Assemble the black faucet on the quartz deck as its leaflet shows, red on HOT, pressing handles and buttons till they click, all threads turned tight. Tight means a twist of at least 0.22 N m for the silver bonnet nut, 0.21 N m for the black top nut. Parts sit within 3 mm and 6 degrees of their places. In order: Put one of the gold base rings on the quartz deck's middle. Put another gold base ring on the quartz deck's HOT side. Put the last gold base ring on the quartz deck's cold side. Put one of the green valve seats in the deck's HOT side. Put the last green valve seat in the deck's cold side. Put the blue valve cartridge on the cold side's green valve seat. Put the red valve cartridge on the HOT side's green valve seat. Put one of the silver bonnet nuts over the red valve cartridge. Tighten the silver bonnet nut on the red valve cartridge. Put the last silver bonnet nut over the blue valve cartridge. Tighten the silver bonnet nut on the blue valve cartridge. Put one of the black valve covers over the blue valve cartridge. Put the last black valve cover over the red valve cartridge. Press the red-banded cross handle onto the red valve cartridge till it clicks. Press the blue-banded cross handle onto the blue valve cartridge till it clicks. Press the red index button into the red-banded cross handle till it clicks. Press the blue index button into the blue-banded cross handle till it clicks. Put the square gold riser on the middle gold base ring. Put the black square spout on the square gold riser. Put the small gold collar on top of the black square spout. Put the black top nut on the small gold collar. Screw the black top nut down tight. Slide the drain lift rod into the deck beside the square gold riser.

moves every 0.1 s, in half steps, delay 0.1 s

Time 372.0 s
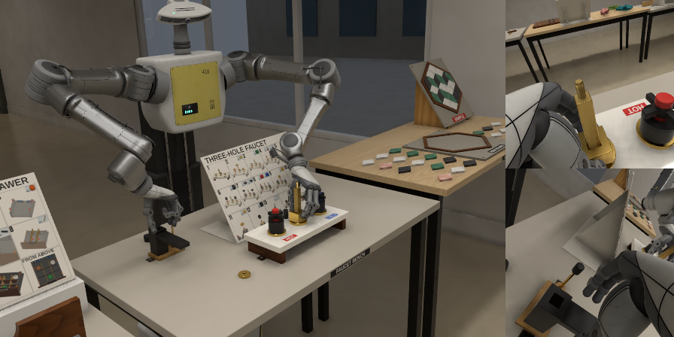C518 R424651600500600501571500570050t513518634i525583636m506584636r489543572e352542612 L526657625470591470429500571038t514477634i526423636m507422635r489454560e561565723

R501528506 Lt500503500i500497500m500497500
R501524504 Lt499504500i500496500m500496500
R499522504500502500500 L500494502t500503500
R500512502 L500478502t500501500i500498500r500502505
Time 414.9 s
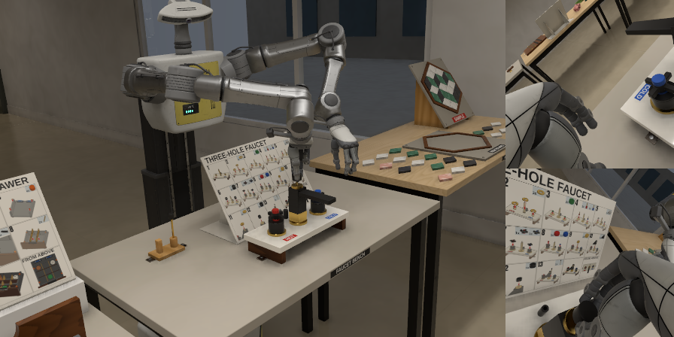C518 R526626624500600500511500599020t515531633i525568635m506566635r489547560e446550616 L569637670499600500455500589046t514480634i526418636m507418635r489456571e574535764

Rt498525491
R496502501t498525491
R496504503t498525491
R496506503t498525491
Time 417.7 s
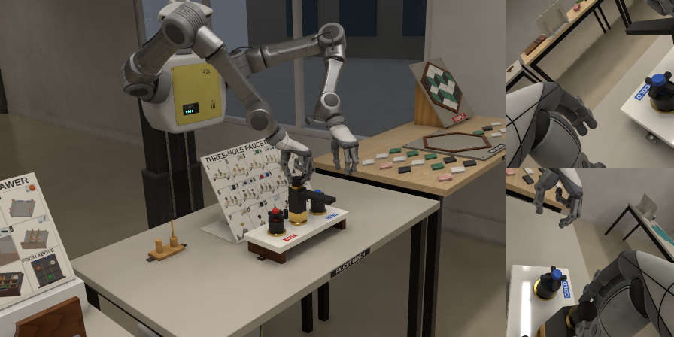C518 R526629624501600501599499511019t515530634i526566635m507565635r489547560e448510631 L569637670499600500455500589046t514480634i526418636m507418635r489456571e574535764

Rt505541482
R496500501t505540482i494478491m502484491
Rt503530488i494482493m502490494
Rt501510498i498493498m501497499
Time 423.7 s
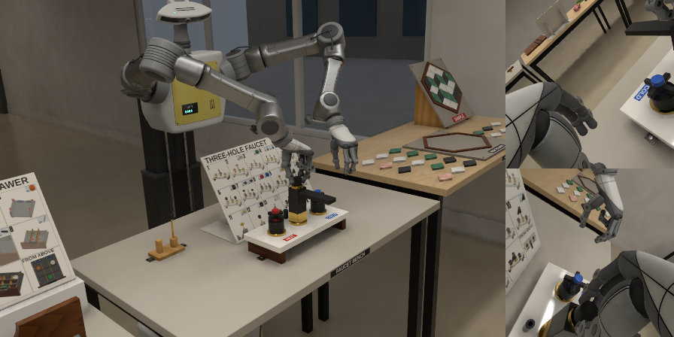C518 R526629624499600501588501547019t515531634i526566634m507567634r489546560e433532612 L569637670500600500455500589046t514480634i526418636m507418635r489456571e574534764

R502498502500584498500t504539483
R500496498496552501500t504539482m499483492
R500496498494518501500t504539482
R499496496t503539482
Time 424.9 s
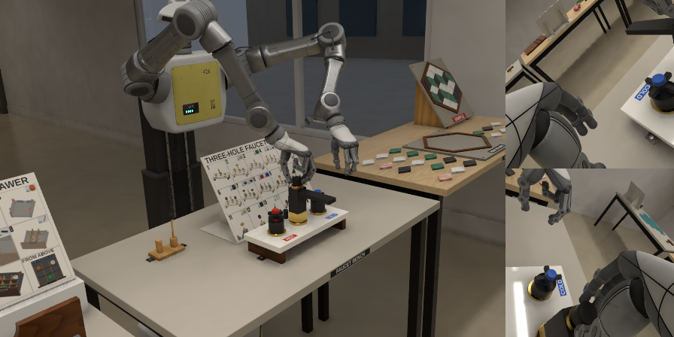C518 R526629624500600500600500499025t515527634i526569635m505568634r489546560e455506641 L569637670499600500455500589046t514480634i526418636m507418635r489456571e574535763

Rt499496500i499507499m500507500r500499503
Rt499495501i499509500m501507501r500498506
Rt499497501r500498508
R496500503500494500500t500500501i500503501m501503501r500498507
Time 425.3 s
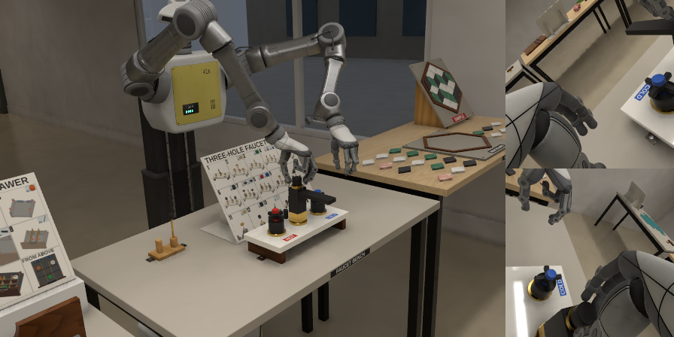C518 R526629624500600500600500500036t514523634i526576634m506575635r489545564e455506641 L569637670500600500455500589046t514480634i526418636m507418635r489456571e574535764

R497500507502466502500r500499505
R497502509502436500500e388600348
R495498495500422498500e373652340
R494494487500420498500r500500501
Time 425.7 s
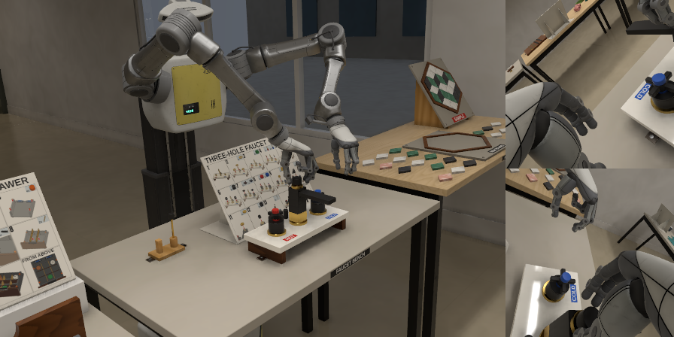C518 R527629626499600500595501532038t514523634i526578635m506577635r489543571e444514626 L569637670500600500455500589046t514480634i526418636m507418635r489456571e574535764

R494492489502420498500e453656435
R494496499504410499500e509628480
R497498507504398499500
R499500506502392500500e589580538
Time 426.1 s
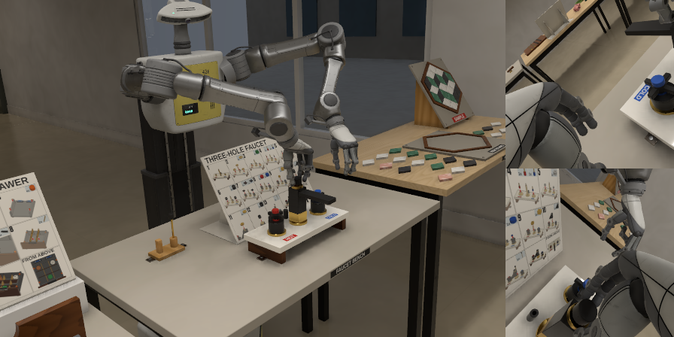C518 R526628623500600499556501583037t514524634i526578635m506577635r489543571e432544609 L569637670500600500455500589046t514480634i526418636m507418635r489456571e574535764

R497500505502392502500
R497498505502392502500
R495500505500392502500e616528590
R493500505498392502500
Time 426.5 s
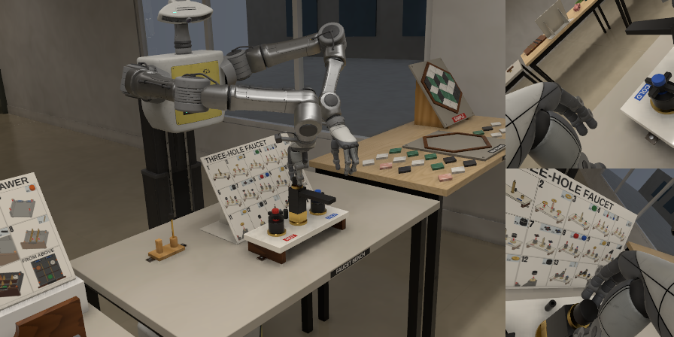C518 R526629623501600501478500598037t514524634i526578635m506577635r489543571e450557619 L569637670500600500455500589046t514480634i526418636m507418635r489456571e574535764

R495496505498390502500e593512596
R495498505498392502500
R494496503496392503500
R492498503496422503500
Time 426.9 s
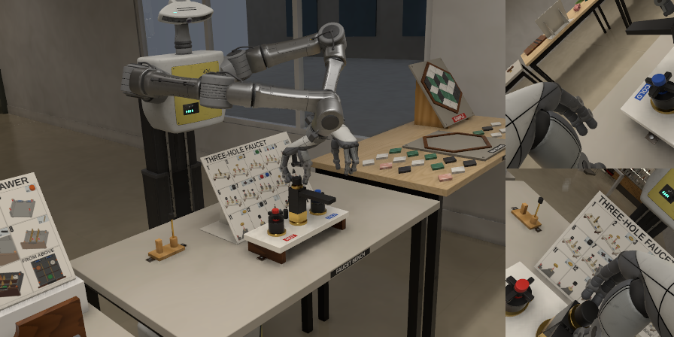C518 R526629624501600501414500551037t514524634i526578635m506577635r489543571e467559635 L569637670499600500455500589046t514480634i526418636m507418635r489456571e574534764

R494498503498468502500e513498520
hold
hold
hold
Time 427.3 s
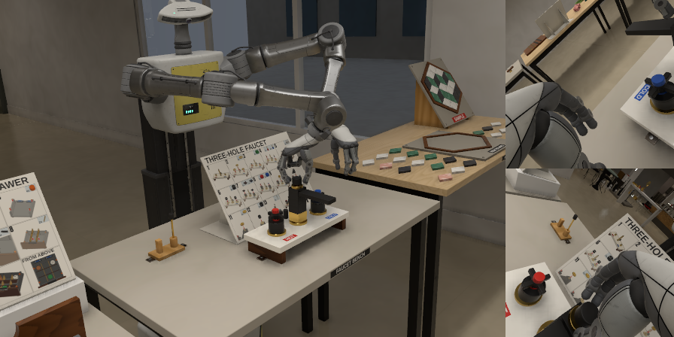C518 R525629624500600501404500529037t514524634i526578635m506577635r489543571e469558637 L569637670500600500455500589046t514480634i526418636m507418635r489456571e574534763

hold
hold
R492498503
hold
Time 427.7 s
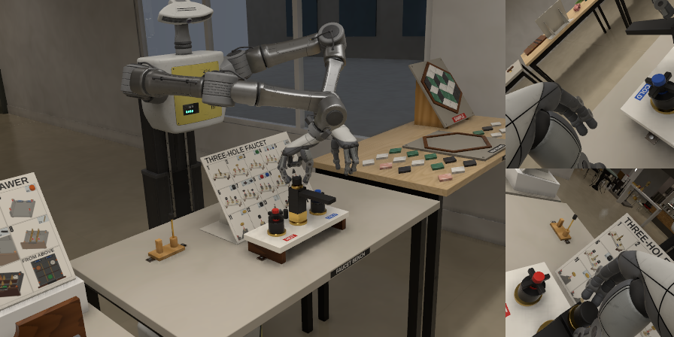C518 R526629624500600500404500529037t514524634i526578635m506577635r489543571e469558637 L569637670499600500455500589046t514480634i526418636m507418635r489456571e574534764

hold
Rt500502500m500499500
Rt501505500i500496500m500496500
R494498499t501506500m500495500
Rt501505500i500495500m500495500
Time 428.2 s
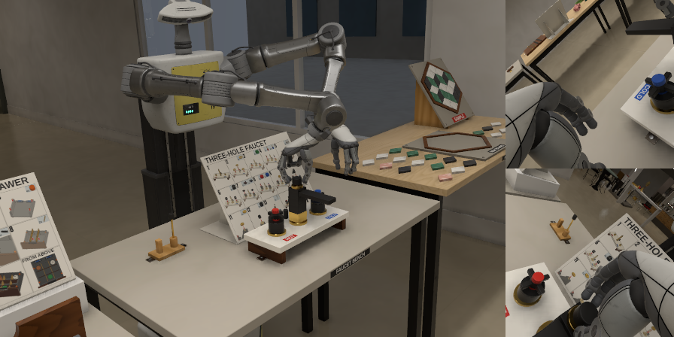C518 R525629624500600500404499529032t515527634i526576635m506575635r489543571e469558637 L569637670499600500455500589046t514480634i526418636m507418635r489456571e574535764

Rt500500499i500495500m500495500
Rt500500499m500495500
Ri500495500m500495500
Ri500495500m500495500
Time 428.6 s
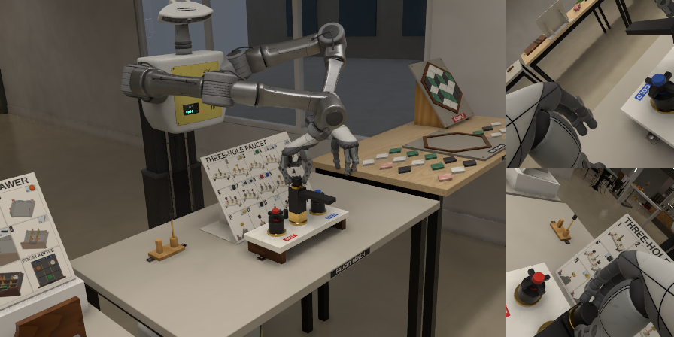C518 R525629624499600500404499529026t515527634i526570635m506569635r489543571e469558637 L569637670499600500455500589046t514480634i526418636m507418635r489456571e574535764

Rt500499500i500495500m501500500
Ri500495500
Rt501512498i499496498m500494497r500500499
Rt502526493i498489496m499486495r500500497
Rt503531490i497486494m499483493
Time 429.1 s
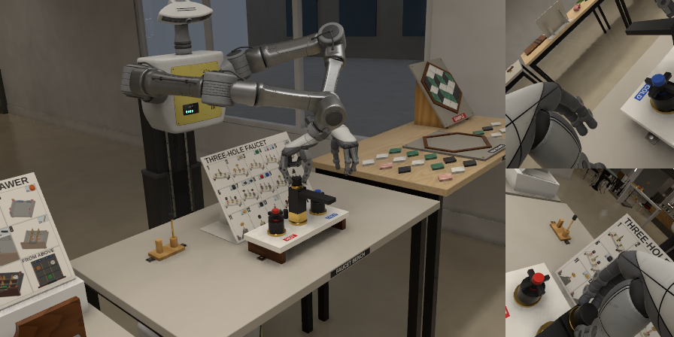C518 R525629624499600500404499529023t515528634i526566635m507567635r489543571e469558637 L569637670500600500455500589046t514480634i526418636m507418635r489456571e574535764

R496498503500532500500t503528491m499485494r500500497
R496498503500576498500t503529490i497485494m499484493r500500497
R496498503500600498500t503531489i497483494m499483492r500500497e484508478
R496498501500608500500t503535486i497481493m499481491r500500497
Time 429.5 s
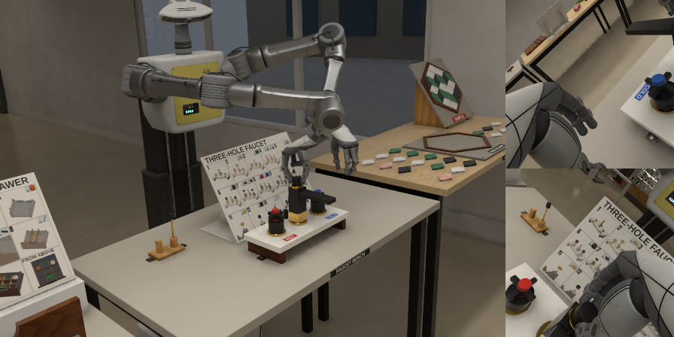C518 R525629624500600500421500561020t515530634i525566635m507567635r489543567e468559636 L569637670499600500455500589046t514480634i526418636m507418635r489456571e574535763

R498498500500610500500t504538483i497478491m499479489r500501497e437492435
R498498500500608498500t504539483r500501497
R498498500502608498500t504538483r500501497e407476424 Le499502496
R498498498502610498500t504538483
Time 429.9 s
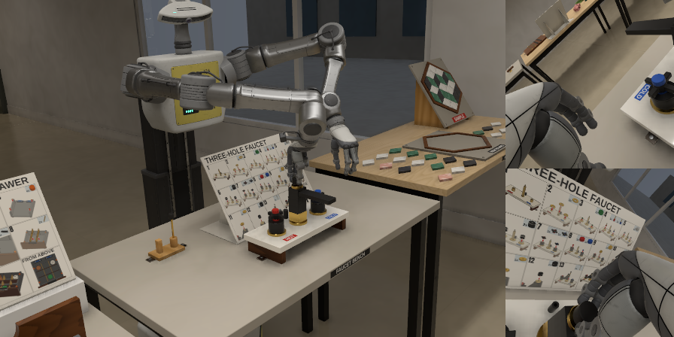C518 R526629624499600499490501600019t515530634i528565635m508566635r489544563e454557622 L569637670499600500455500589046t514480634i526418636m507418635r489456571e574535764

R498498498502610498500t504539483i494480492r500501498e406456446
R498498498499608496500t504539483m497478489
R498498500500604498500t504539483r500502499e445418485
R500498500500596498500t504539483i494479491e486390516
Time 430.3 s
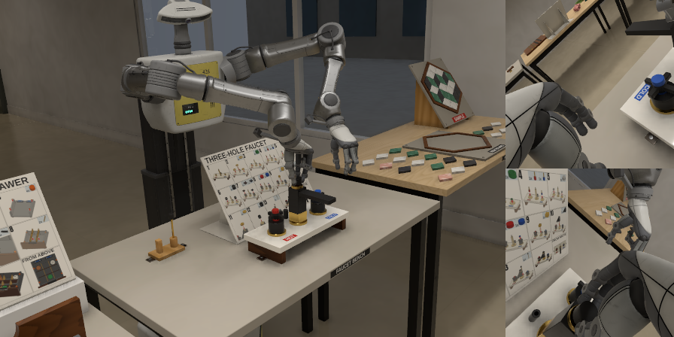C518 R526629624499600499565501576019t515531634i528566635m505565635r489545561e434546610 L569637670500600500455500589046t514480634i526418636m507418635r489456571e574535764

R500500502500590498500t504539483m501481490
R499502504500584498500t504539483m502482491
R498500502500580500500t504539482
R498498498498558500500t504540482
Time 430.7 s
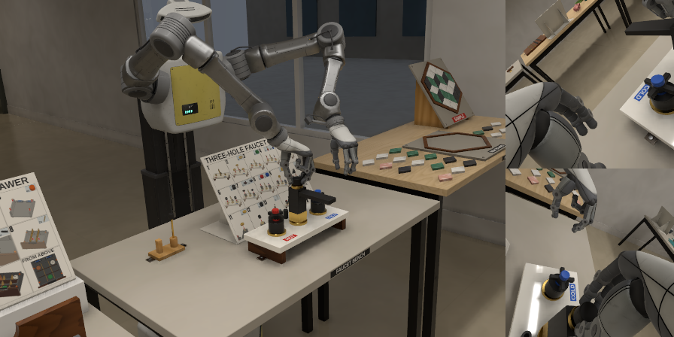C518 R526629624500600502598500519019t515530634i525566635m505564635r489547560e441517623 L569637670500600500455500589046t514480634i526418636m507418635r489456571e574535764

R498496498496528501500t503540482
Rt503540482
R496498499498500500500t503540482
Rt503540482
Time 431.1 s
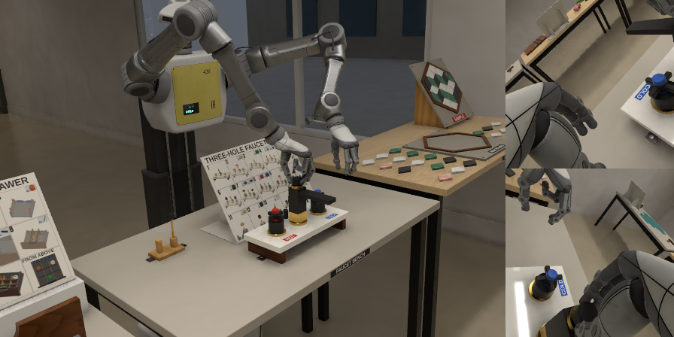C518 R526629624500600501600500499019t515530634i525566635m506564635r489547560e455506640 L569637670499600500455500589046t514480634i526418636m507418635r489456571e574535763

Rt502538484i497479492m500483491
Rt501519494i499490496m500491496
Rt500501500i500501500m499500500
Rt500499500m499500500
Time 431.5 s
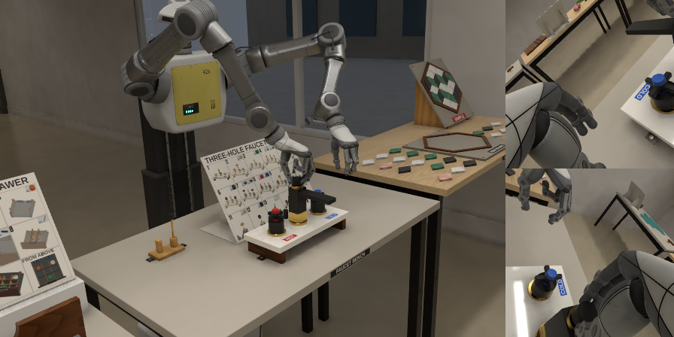C518 R526629624500600501600500499020t515529634i525566635m507565635r489547560e455506641 L569637670499600500455500589046t514480634i526418636m507418635r489456571e574535764

Rm500501500
Ri499500500m500501500
Rt500500499i500501500m500502500
Rt499496500i500505500m500506500r500499501
Rt499493500i500510500m500511500r500498505
Rt499495500i501508500r500499506
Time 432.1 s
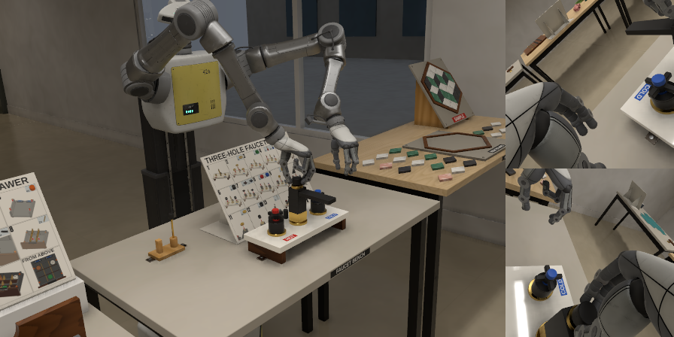C518 R526629624500600501600500499026t515526634i525570636m506568636r489546561e455506641 L569637670499600500455500589046t514480634i526418636m507418635r489456571e574535764

Rt500499500m500505500r500499506
Rt500502500r500499506
hold
R497498505500480500500r500499503
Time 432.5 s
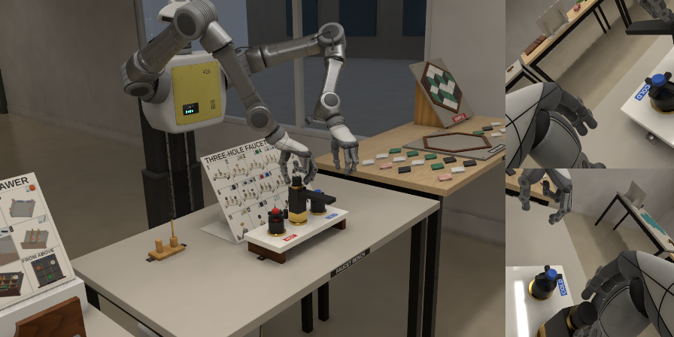C518 R526629624500600501600500499039t514523634i526578636m506577636r489544568e455506641 L569637670499600500455500589046t514480634i526418636m507418635r489456571e574535764

R497500509502452500500t500501500
R496502503500434500500e372624336
R494498489500424498500e381666355
R492494487502414498500e423676403
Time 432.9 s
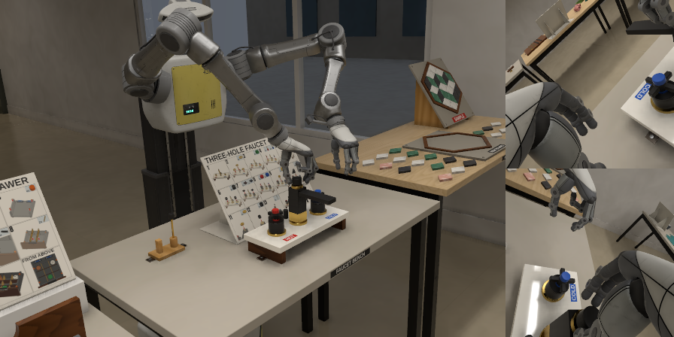C518 R527630626498600500596502529038t514523634i526578636m506577636r489543571e440518622 L569637670500600500455500589046t514480634i526418636m507418635r489456571e574535764

R493494495504404497500e480656455
R494496503504398499500
R497498507502392500500e576590528
R497500507502392500500
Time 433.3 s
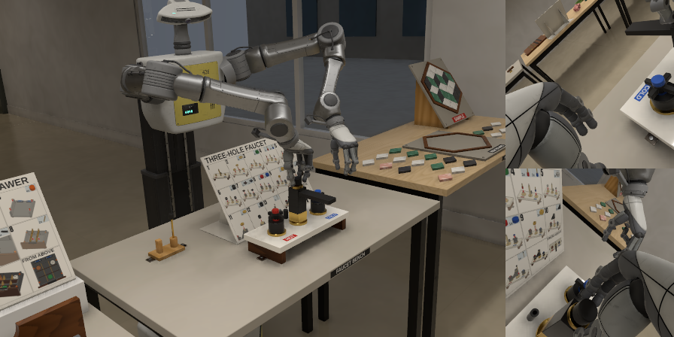C518 R526629624500600499554501584037t514524634i526578636m506577636r489543571e433548610 L569637670500600500455500589046t514480634i526418636m507418635r489456571e574535764

R497500505502392502500e619540572
R494500503500392502500
R495496505498390502500
R493498505498390502500e601524595
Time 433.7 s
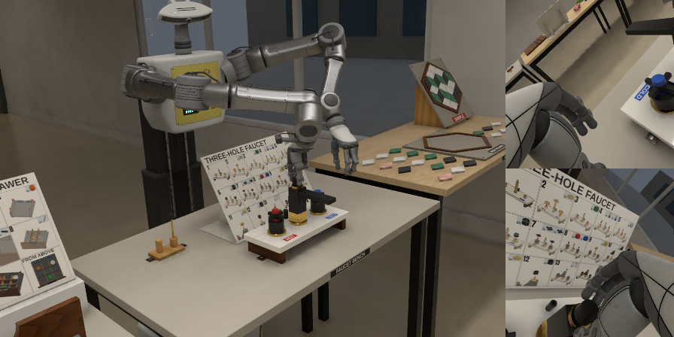C518 R526629624502600501477500597037t514524634i526578636m506577636r489543571e454557622 L569637670500600500455500589046t514480634i526418636m507418635r489456571e574535764

R492498503498392502500e581514584
R494498503496392503500e553508562
R494498503496408503500
R492498503498448502500
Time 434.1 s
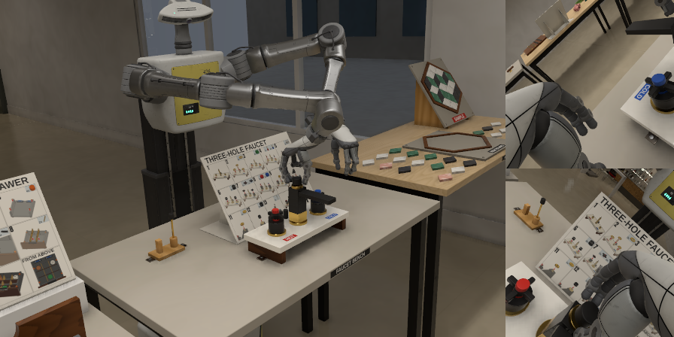C518 R526629624501600501413500550037t514524634i526578636m506577636r489543571e468559635 L569637670499600500455500589046t514480634i526418636m507418635r489456571e574535764

R494498501
hold
hold
Rt500502500i500497500m501497500
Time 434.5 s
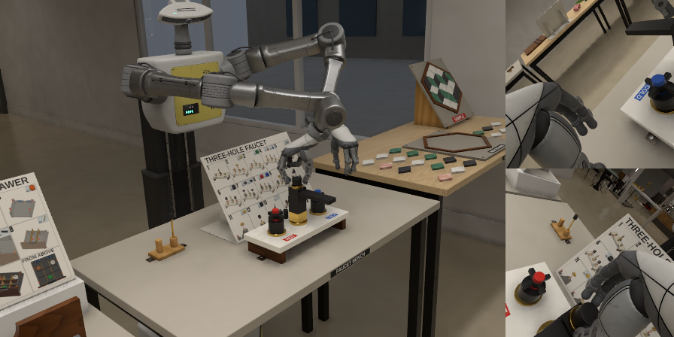C518 R525629624500600501404500529037t514524634i526578636m506577636r489543571e469559636 L569637670500600500455500589046t514480634i526418636m507418635r489456571e574535764

Rt501504500i500495500m501494500
Ri500495500
Rt501504500i500494500m500494500
Ri500494500m500494500
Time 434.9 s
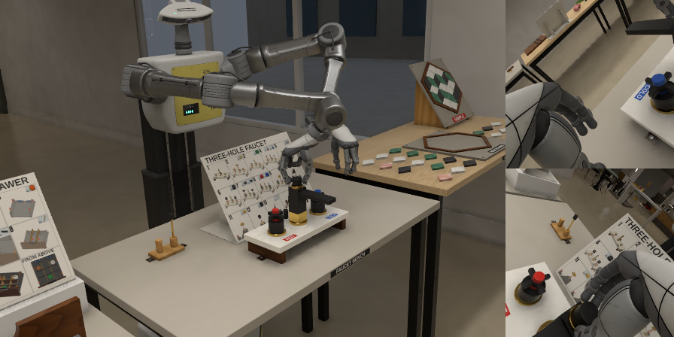C518 R525629624500600501404500529029t515527634i526573636m507572636r489543571e469559636 L569637670499600500455500589046t514480634i526418636m507418635r489456571e574535764

Rt501503501i500494500m500494500
Rt500499500i500494500m500499499
Ri500494500
R496498501t501513497i499494498m499492497
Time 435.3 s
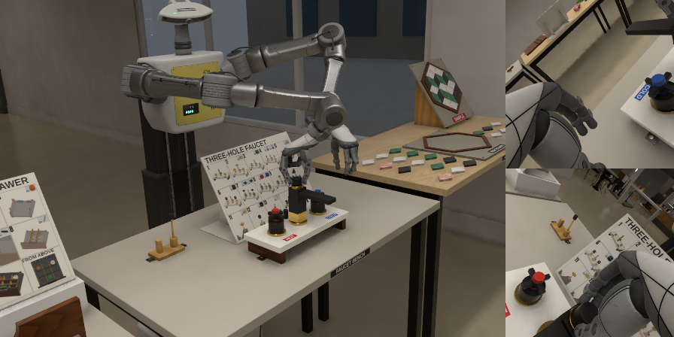C518 R525629624500600501404500529024t515528635i526567636m507569636r489543571e469559636 L569637670500600500455500589046t514480634i526418636m507418635r489456571e574535764

Rt503527492i497488495m499485495r500500497
R496498501500516500500t504535487i497484493m499481492
R496498503500558500500t503530489i497486494m499483492r500500497e508510511
R496498503498594498500t503532487i497484493m499481491r500500497
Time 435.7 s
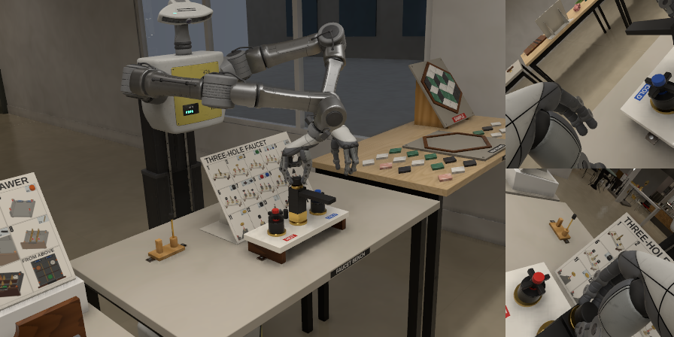C518 R525629624499600501406499533020t515531634i526565635m507568636r489543569e469560637 L569637670499600500455500589046t514480634i526418636m507418635r489456571e574535764

R496498503498606498500t503530489i497485494m498482492r500500497e467500461
R496498503500608498500t503533487i497482493m498480491r500500497
R498498502502610498500t504537484i497481492m498478489r500501497e426486429 Le499502492
R500496502502610498500t504539483i496480492m499477489r500501497
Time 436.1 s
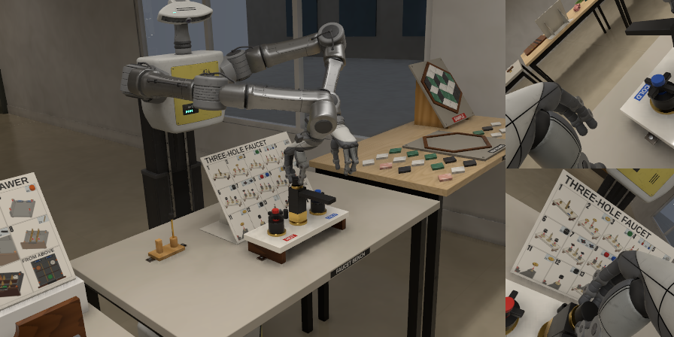C518 R525629624499600499453501588019t515531634i526565635m506568636r489543565e461559628 L569637670500600500455500589046t514480634i526418636m507418635r489456571e574535763

R500496500502610498500t504539483r500501497e405474428
R502496500502608498500t504539483r500501498
R502496500502608498500t503538482i496479491m503481490r500501498e416448457
R502496500499606496500t503538483r500501499
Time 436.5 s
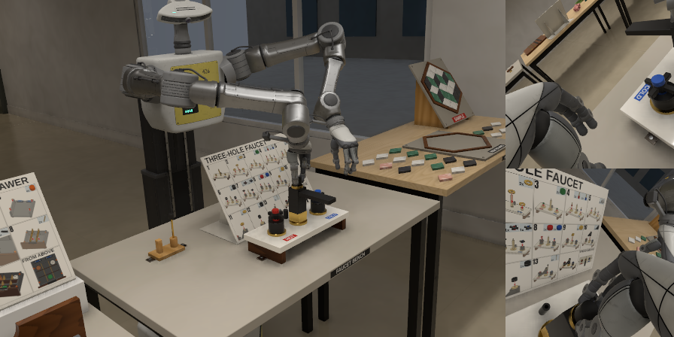C518 R526629624498600499533501595017t516532634i527566635m502564635r489545562e440552613 L569637670500600500455500589046t514480634i526418636m507418635r489456571e574534763

R502498502499600496500t503538483r500501499e465404500
R503498504499592496500t503538483
R503500506500584498500t503538482
R501500506500576500500t503539482
